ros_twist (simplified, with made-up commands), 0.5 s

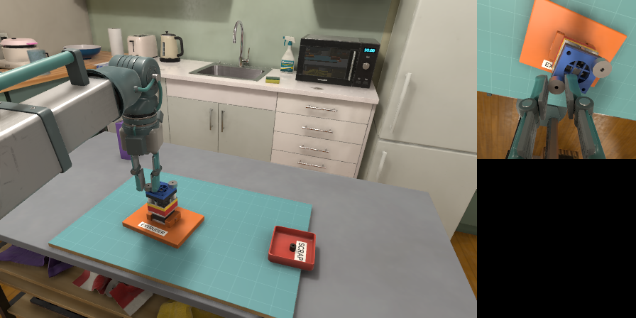R 707 47 923, 0 0 -100, 28 -96 0, 19. Camera 258 -292 1271, 85 26 -47, 31 -95 4

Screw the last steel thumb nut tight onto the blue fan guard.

twist: {linear: {x: 0.001, y: 0.001, z: 0.000}, angular: {x: 0.00, y: 0.00, z: 0.57}}
gripper: {position: 0.035}
